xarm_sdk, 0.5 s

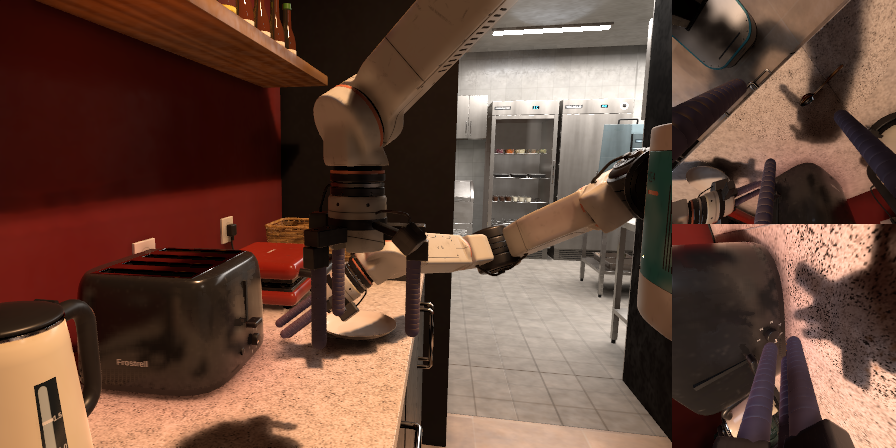R 731 -84 56, 77 23 -60, -30 -70 -65, 15. L 544 207 182, 0 0 -100, 48 88 0, 116. Camera 446 765 382, 21 -97 -14, -98 -21 0
right.set_servo_cartesian([731.0, -83.9, 55.9, -132.9, -28.2, -49.9])
right.set_gripper_position(111)
left.set_servo_cartesian([543.6, 206.6, 181.8, 180.0, 0.0, 151.5])
left.set_gripper_position(850)

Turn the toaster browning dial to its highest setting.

right.set_servo_cartesian([712.0, -70.5, 61.7, -133.0, -28.1, -49.8])
left.set_servo_cartesian([545.2, 207.4, 181.4, 180.0, 0.0, 151.4])
